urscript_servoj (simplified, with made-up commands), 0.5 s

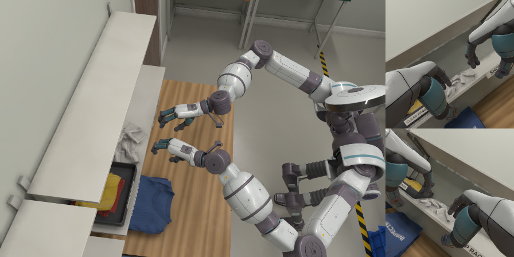R joints 141 21 -92 90 38 -59 74, 938 122 1142, 56 14 -82, 79 20 57, 60, tips 21 18 153, 30 98 154, 5 98 155. L joints 129 57 -76 98 54 -45 41, 936 269 1140, 56 -13 -82, -80 18 -57, 60, tips 22 -18 153, 30 -98 154, 6 -98 155. Torso joints 294. Base. Camera 828 881 2194, 1 -59 -81, -99 -10 7
right: servoj([2.4530, 0.3718, -1.5973, 1.5770, 0.6593, -1.0259, 1.2859])
right: rq_move(127)
right: set_thumb([0.021, 0.018, 0.153])
right: set_index([0.030, 0.098, 0.154])
right: set_middle([0.005, 0.098, 0.155])
left: servoj([2.2588, 0.9928, -1.3338, 1.7043, 0.9419, -0.7770, 0.7215])
left: rq_move(126)
left: set_thumb([0.022, -0.018, 0.153])
left: set_index([0.030, -0.098, 0.154])
left: set_middle([0.006, -0.098, 0.155])
set_torso([0.294])
set_base([0.000, 0.000, 0.0000])

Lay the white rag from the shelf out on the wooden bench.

right: servoj([2.4078, 0.2963, -1.6031, 1.4202, 0.6323, -0.9456, 1.2559])
right: set_thumb([0.021, 0.017, 0.153])
left: servoj([2.2290, 0.9383, -1.3394, 1.5696, 0.9626, -0.7029, 0.6472])
left: set_thumb([0.022, -0.017, 0.153])
left: set_index([0.030, -0.099, 0.154])
left: set_middle([0.006, -0.099, 0.155])
